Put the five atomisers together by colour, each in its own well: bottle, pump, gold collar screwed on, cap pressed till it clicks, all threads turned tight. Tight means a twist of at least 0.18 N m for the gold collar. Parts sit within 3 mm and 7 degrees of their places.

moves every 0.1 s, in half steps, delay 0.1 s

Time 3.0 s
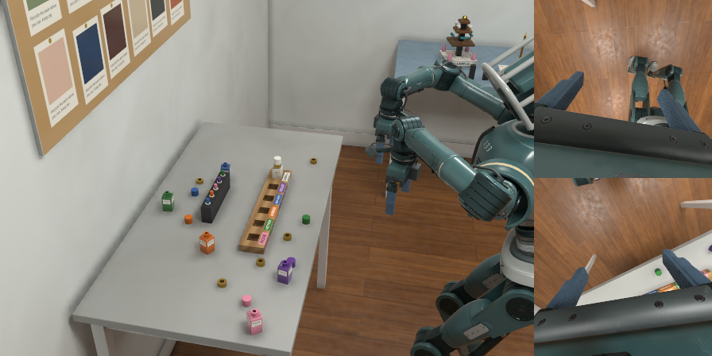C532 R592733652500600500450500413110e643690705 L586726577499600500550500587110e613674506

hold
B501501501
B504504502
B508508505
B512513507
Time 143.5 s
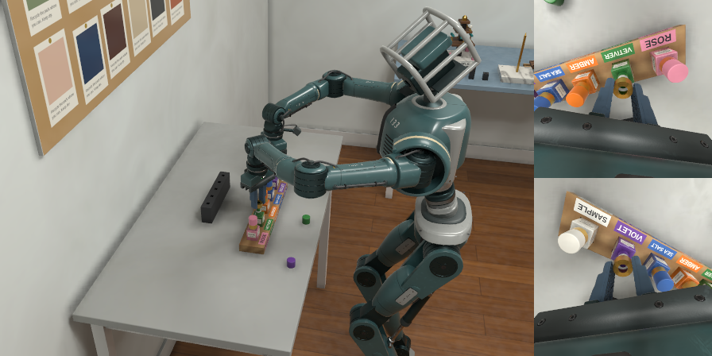C532 R505776699500600500545500411026e560717749 L492777644500600500433500426027e528710579

R500524500 L500526500
R500518498 L500520500
R500510500 L500510500
R500504500 L500504500
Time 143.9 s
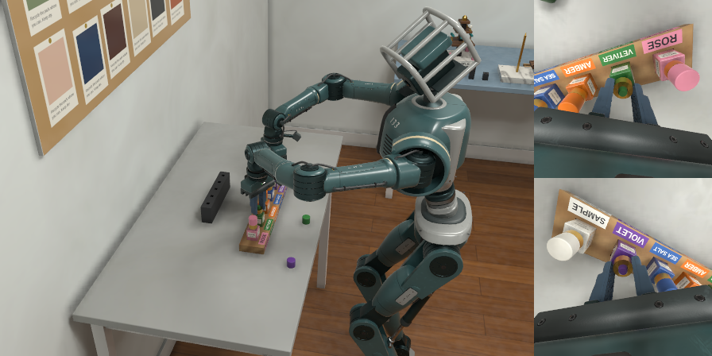C532 R505781699500600500545500411026e560719749 L492782644500600500433500426027e528713579

hold
hold
R500502500500548500500 L500502500500546500500
R500502500500596500500e500496500 L500502500500590500500
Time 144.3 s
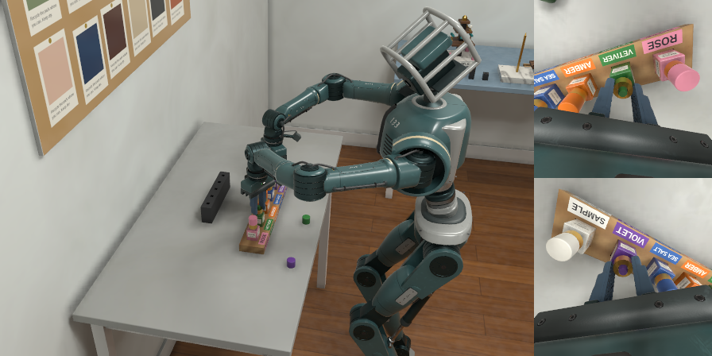C532 R505781699499600500541500409026e560719749 L492782644500600500430500429027e528713579

R500504500500614500500 L500502500500606500500
R500504500500616500500 L500502500500608500500
R500502500500614500500 L500502500500606500500
R500502500500614498500e500500500 L500502500500606500500e500496500
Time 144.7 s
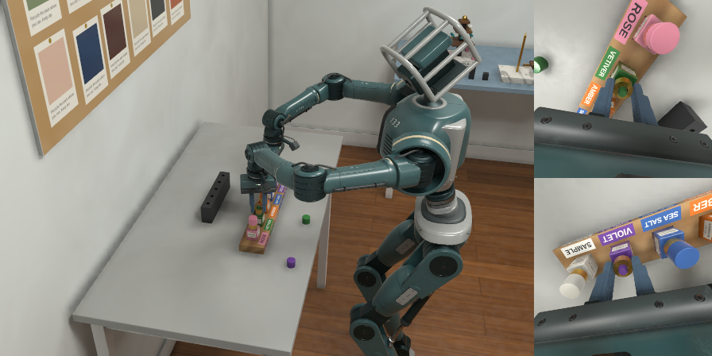C532 R505781699499600500458500409026e560719749 L492782644500600500400500501027e528713580

R500502500500614498500 L500502500500606500500
R500502500502614500500 L500502500500604500500
R502502500502616500500 L500502500500606500500
R502502500500614500500 L500502500502606500500
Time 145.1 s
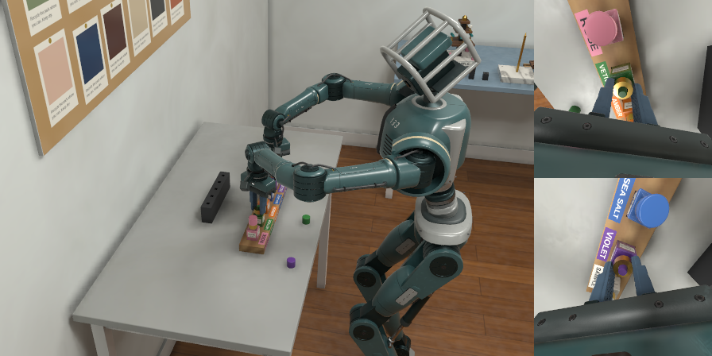C532 R504782699500600500404500473026e560719749 L492782644500600500431500572027e528713580

R500502500500616500500 L500502500502608500500
R500502500500616498500 L500502500500608500500
R502502500500614498500 L500502500500604500500e498498500
R502502500500616498500 L500502500500606500500
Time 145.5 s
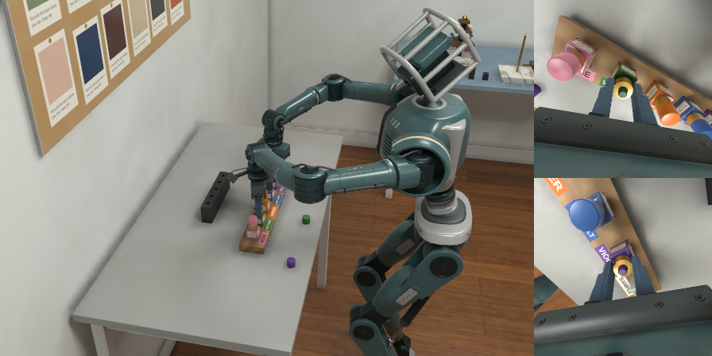C532 R504782699500600500417500556026e560720749 L492782644500600500504500600027e528714579

R502502500500616498500 L500502500502608500500
R500502500500614498500 L500502500500598500500
R500502500500614500500 L500502500500562500500
R502502500500616500500
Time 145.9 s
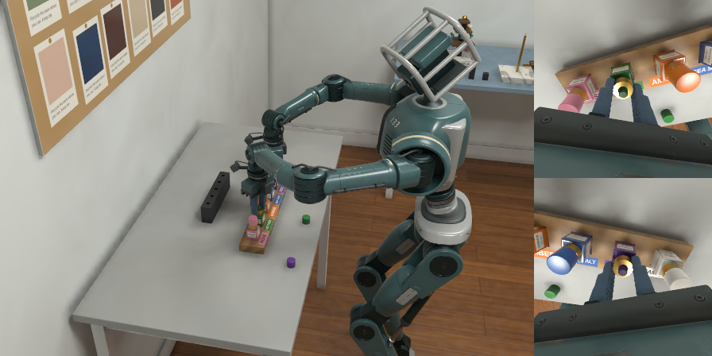C532 R504782699500600500490500600026e560721749 L492782644499600500571500571027e528714579

R502502500500616498500
R500502500500614498500
R500502500502614498500
R500502500502614500500
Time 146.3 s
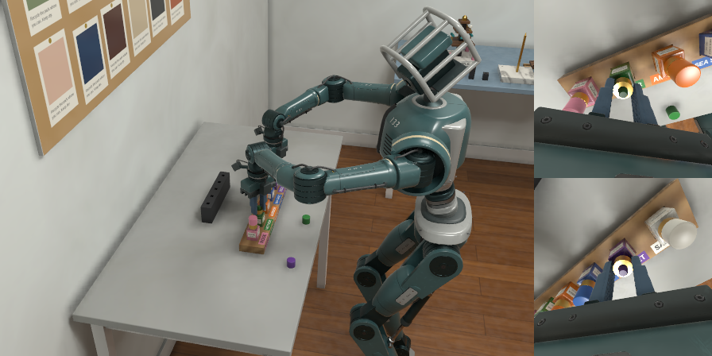C532 R505782699500600500570500571026e560722749 L492782644499600500573500568027e528714579

R502502500500614500500
R502502502500614500500
R500502502500614498500e498498498
R500502500500608498500
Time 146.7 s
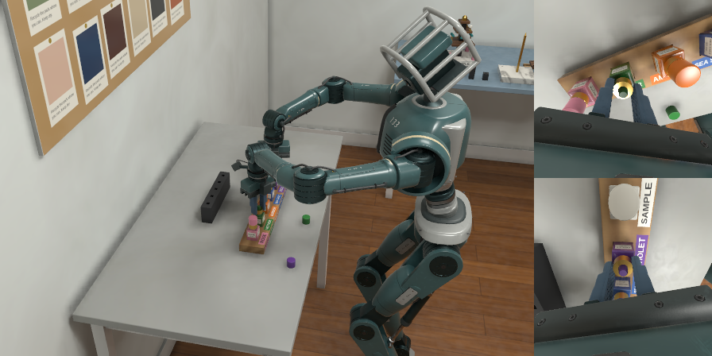C532 R505782699499600500600501492026e561723749 L492782644499600500573500568027e528714579

R502502500502566498500
R502502500502522498500
R502502500500504498500
hold
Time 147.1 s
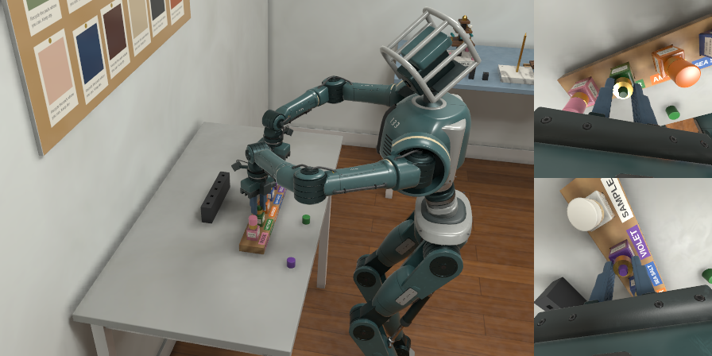C532 R505782699500600500588500453026e560722749 L492782644499600500573500568027e528715579

R502502500500500500510 L500502500500500498510
R502502500500498500509 L500502500500500498509
hold
hold
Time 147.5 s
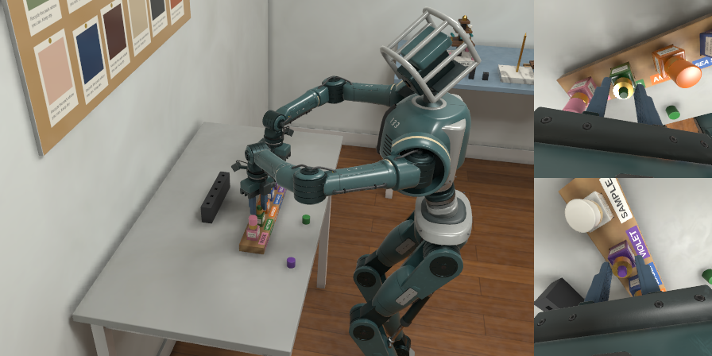C532 R505782699499600500589501453035e561722749 L492782644500600500573500568036e528715579

R498498500500492500500 L500500500500492500500
R498500500500452500500 L500500500500452500500e500494498
R500500500500408500500 L500500500500408500500
R500500500500388500500 L500500500500388500500
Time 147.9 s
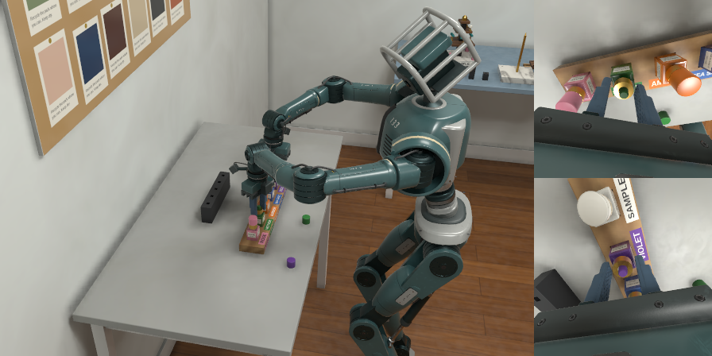C532 R505782699500600500597500477035e561722749 L492782644500600500554500584036e528714579

R500500500500382500500 L500500500500384500500
R498500500500384500500 L500500500498386500500
R498500500500384500500 L500500500498384500500e498494502
R500500500500384500500 L500500500500384500500
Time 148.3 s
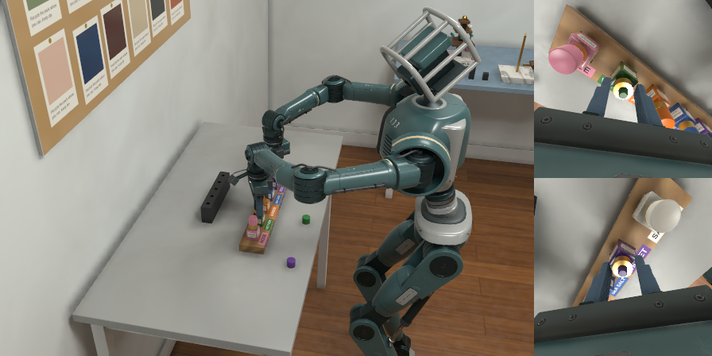C532 R505782699500600500580500560035e560722749 L492782644500600500471500596036e528714579

R500500498500382500500 L500500500500382500500
R500500498500382500500 L500502500500382500500
R500500500498384500500e500498502 L498500500500384500500e500494502
R502502500498382500500 L500500500500384500500
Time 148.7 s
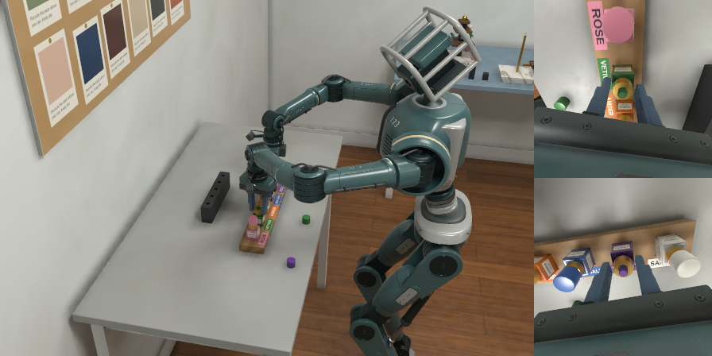C532 R504782699500600500504500600035e560721749 L492782644500600500407500538036e528714579

R500500500500382500500 L500500500498384500500
R500500500500384500500 L500500500498386500500
R500500500500384500500 L500500500500384500500
R500500500500384500500 L500500500500384502500
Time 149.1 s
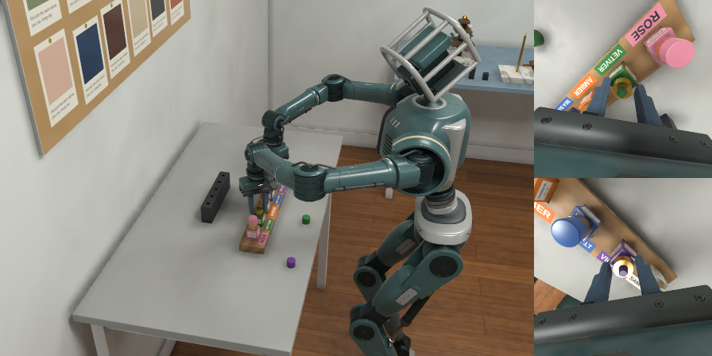C532 R505782699500600500425500566035e560720749 L492782644500600500412500453036e528713580

R500500500500384500500 L500500500498384500500e500492502
R500500500500384500500 L500500500500386500500
R500500502500384500500 L500500500500384500500
R500500500500384500500 L500500500500384500500
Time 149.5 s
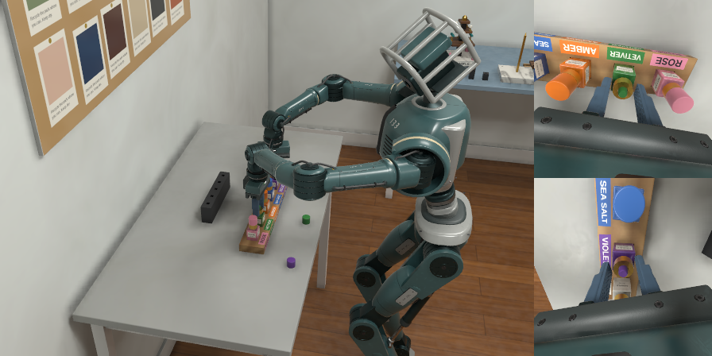C532 R505782699500600500401500483035e560720749 L492782644500600500480500402036e528712580

R500500500500384498500 L500500500500384500500
R500500500500384498500 L500500500500384500500
R500500500500384500500 L500500500498386500500
R500502500498382500500 L500500500498384500500e499494504
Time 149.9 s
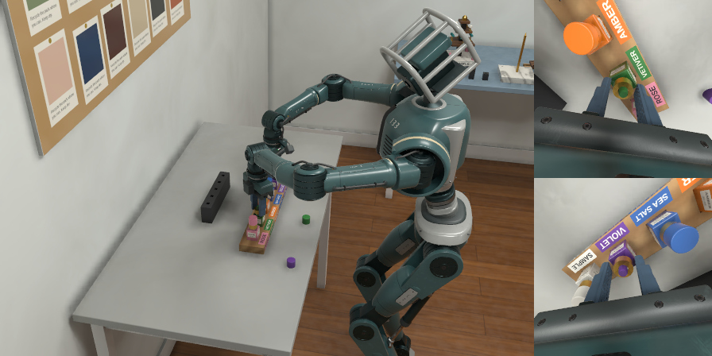C532 R505782699500600500450500413035e560720749 L492782644500600500563500423036e528712579

R500502500498384500500 L500500500500384500500
R500502500500384500500 L500500500500384500500
R500500500500392500465 L500502500500392500465
R500498500500432500500 L500500500500432500500e499492504
